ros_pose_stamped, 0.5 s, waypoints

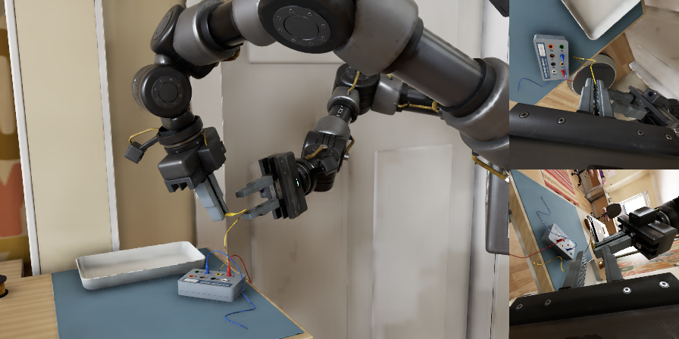R 487 306 116, 28 95 -15, 22 9 97, 27. L 517 352 112, -20 -37 -91, 3 -93 37, 4. Camera 147 992 297, 42 -89 -16, -90 -43 -2
right_pose: {position: {x: 0.4873, y: 0.3065, z: 0.1159}, orientation: {x: 0.175, y: 0.738, z: 0.651, w: 0.033}}
right_gripper: {position: 0.0269}
left_pose: {position: {x: 0.5171, y: 0.3521, z: 0.1121}, orientation: {x: 0.977, y: -0.004, z: -0.101, w: 0.188}}
left_gripper: {position: 0.0040}

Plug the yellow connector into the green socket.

right_pose: {position: {x: 0.4873, y: 0.3120, z: 0.1157}, orientation: {x: 0.172, y: 0.737, z: 0.653, w: 0.032}}
right_gripper: {position: 0.0199}
left_pose: {position: {x: 0.5145, y: 0.3479, z: 0.1149}, orientation: {x: 0.975, y: 0.005, z: -0.106, w: 0.194}}
left_gripper: {position: 0.0004}
